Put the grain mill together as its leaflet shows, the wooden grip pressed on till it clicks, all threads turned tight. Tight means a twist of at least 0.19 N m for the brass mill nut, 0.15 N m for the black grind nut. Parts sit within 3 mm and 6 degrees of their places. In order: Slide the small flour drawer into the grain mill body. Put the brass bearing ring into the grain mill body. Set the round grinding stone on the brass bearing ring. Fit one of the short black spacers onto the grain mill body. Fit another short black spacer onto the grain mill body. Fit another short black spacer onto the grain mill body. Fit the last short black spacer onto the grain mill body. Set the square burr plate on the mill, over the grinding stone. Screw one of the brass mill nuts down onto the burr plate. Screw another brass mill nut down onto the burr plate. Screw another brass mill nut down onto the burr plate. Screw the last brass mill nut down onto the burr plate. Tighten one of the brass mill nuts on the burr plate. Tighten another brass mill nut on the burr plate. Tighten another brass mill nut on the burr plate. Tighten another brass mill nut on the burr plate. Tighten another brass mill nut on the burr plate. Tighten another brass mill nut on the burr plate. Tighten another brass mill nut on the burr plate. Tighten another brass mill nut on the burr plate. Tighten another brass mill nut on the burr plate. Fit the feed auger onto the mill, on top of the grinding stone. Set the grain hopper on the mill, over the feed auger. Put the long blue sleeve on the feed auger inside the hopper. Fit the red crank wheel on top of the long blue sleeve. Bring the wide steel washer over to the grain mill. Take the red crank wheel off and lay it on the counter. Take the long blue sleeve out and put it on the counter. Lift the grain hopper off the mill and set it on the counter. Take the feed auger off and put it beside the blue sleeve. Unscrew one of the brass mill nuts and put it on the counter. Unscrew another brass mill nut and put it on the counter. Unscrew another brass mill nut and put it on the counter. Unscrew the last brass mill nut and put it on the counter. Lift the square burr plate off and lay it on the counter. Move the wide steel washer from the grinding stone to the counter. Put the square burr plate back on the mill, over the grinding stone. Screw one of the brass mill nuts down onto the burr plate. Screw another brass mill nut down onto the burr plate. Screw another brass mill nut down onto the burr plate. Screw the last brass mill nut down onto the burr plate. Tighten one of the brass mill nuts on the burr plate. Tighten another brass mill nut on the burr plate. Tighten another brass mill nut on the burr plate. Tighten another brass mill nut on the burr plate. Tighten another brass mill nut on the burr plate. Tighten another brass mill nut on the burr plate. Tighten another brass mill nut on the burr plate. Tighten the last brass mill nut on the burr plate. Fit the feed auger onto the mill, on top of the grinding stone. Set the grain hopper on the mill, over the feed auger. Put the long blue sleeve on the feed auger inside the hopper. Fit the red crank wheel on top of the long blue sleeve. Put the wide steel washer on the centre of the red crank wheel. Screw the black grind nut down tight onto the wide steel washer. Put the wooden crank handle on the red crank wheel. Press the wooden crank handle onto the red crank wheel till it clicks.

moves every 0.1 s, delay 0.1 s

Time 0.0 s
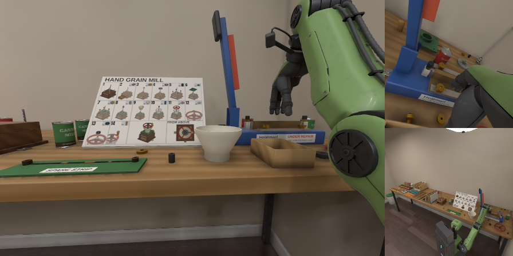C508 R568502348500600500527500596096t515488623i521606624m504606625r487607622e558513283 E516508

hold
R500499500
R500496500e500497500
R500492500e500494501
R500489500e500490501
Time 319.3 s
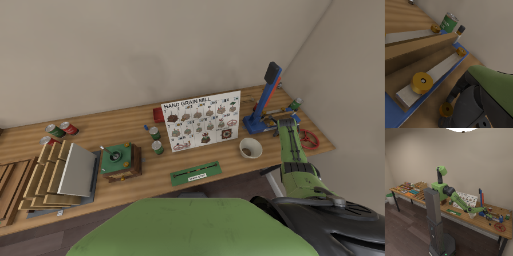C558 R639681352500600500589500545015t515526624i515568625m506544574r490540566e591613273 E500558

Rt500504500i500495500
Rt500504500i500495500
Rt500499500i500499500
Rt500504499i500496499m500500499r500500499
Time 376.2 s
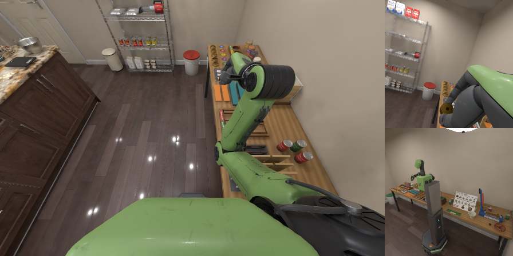C558 R530574349472585544520460590009t515530624i515563625m507545563r490543556e536614292 E500558

B540500500
B545500500
B550500500
B555500500
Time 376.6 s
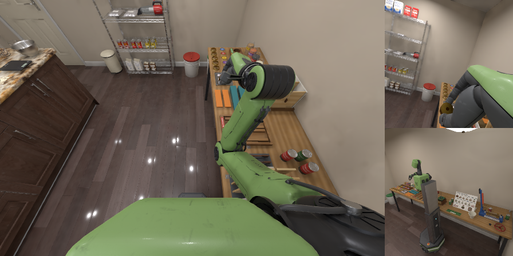C558 R530574349472585544520460590009t515530624i515563625m507545563r490543556e536614291 E500558

B559500500
B563500500
Rt500510498i502489497 B566500500
B569500500
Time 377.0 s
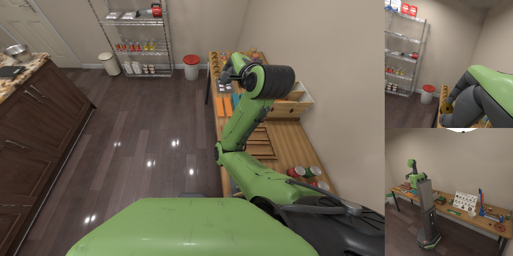C558 R530574349472585544520460590009t515530624i515563625m507545563r490543556e536614290 E500558

B571500500
B574500500
B575500500
B576500500
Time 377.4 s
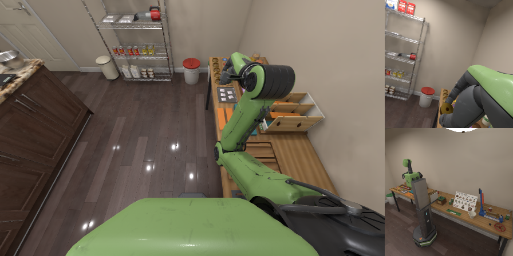C558 R530574349472585544520460590009t515530624i516563625m507545563r490543556e536614289 E500558

B576500500
B576500500
Rt502511497 B575500500
B574500499
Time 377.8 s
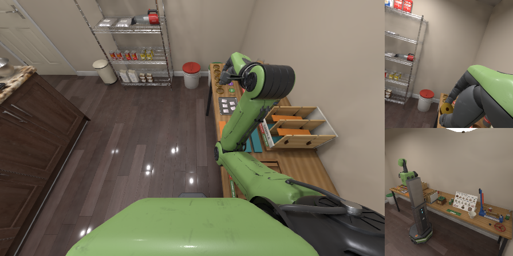C558 R530574349472585544520460590009t515530624i516563625m507545563r490543556e536614289 E500558

B572500499
B570500500
B567500500
B564500500
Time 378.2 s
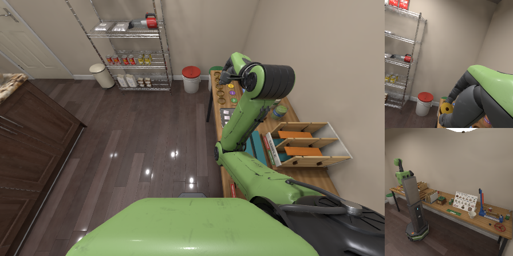C558 R530574349472585544520460590009t515530624i516563625m507545563r490543556e536614289 E500558

B561500500
B557500500
B552500500
B547500500
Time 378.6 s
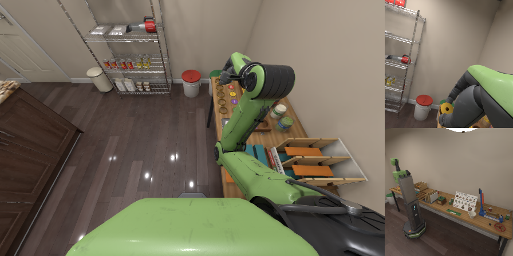C558 R530574349472585544520460590009t515530624i516563625m507545563r490543556e536614290 E500558

B542500500
B536500500
B530500500
B524500500
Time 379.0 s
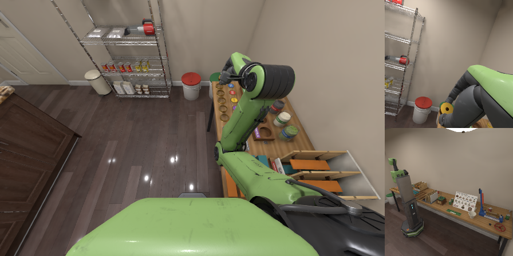C558 R530574349472585544520461590009t515530624i516563625m507545563r490543556e536614291 E500558

B519500500
B512500500
B506500500
B501500498
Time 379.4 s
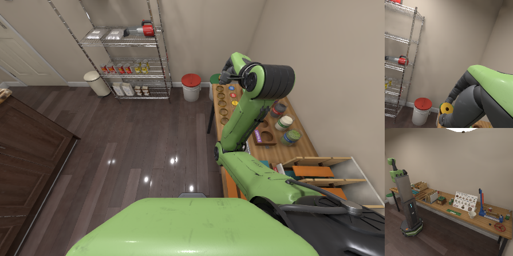C558 R530574349472585544520461590009t515530624i516563625m507545563r490543556e536614292 E500558

B500500493
B500500486
B500500479
B500500473
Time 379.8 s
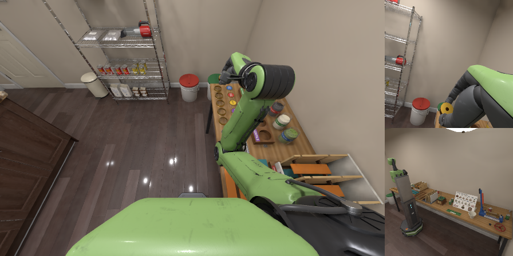C558 R530574349472585544520460590009t515530624i516563625m507545563r490543556e537614293 E500558

R501500500 B500500467
B500500461
B500500456
B500500450
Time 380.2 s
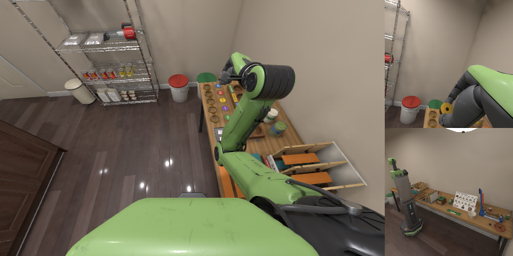C558 R530574349472585544520460590009t515530624i516563625m507545563r490543556e535614293 E500558

B500500445
B500500440
B500500435
R501500499 B500500431
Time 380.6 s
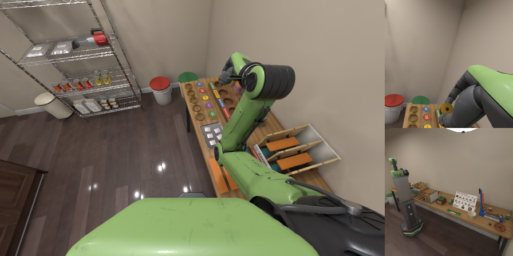C558 R530574349472585544520460590009t515530624i516563625m507545563r490543556e537614293 E500558

B500500427
R501500499500500500500 B500500424
B500500420
B500500418
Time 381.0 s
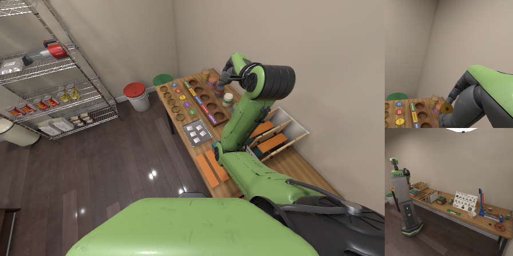C558 R530574349472585544520460590009t515530624i516563625m507545563r490543556e535614294 E500558

R500499500 B500500416
B500500414
B500500412
B500500411
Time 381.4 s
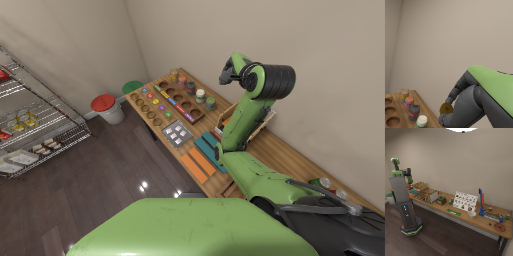C558 R530574349472585544520460590009t515530624i516563625m507545563r490543556e537614293 E500558

B500500411
B500500412
B500500412
B500500414
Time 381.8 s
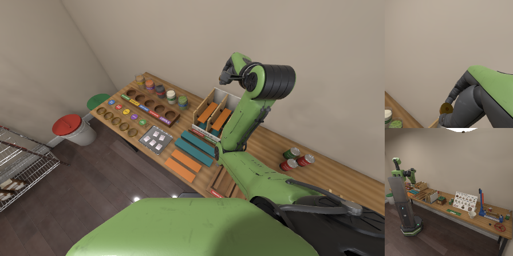C558 R530574349472585544520460590009t515530624i516563625m507545563r490543556e537614293 E500558

B500500415
B500500417
B500500420
B500500423
